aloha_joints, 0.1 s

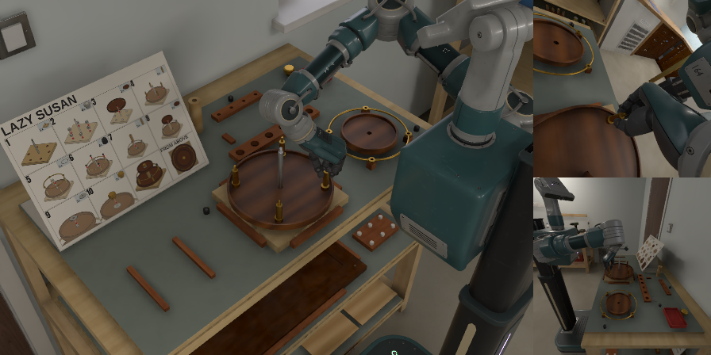R joints 106 8 -110 103 -52 97 42, 342 23 112, -1 0 -100, -71 -71 1, 2, tips 15 35 124, 16 58 125, 7 45 63, -10 43 56, -22 42 51. Torso joints 648. Base. Camera -291 785 1066, 53 -48 -70, -68 -74 0
[1.851, 0.136, -1.922, 1.803, -0.901, 1.691, 0.735, 0.02, 0.015, 0.035, 0.124, 0.016, 0.058, 0.125, 0.007, 0.045, 0.063, -0.010, 0.043, 0.056, -0.022, 0.042, 0.051, 0.648, 0.000, 0.000, 0.000]

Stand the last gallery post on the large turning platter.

[1.842, 0.134, -1.927, 1.802, -0.909, 1.685, 0.734, 0.00, 0.016, 0.048, 0.120, 0.018, 0.046, 0.121, 0.006, 0.044, 0.063, -0.010, 0.043, 0.056, -0.021, 0.042, 0.051, 0.648, 0.000, 0.000, 0.000]
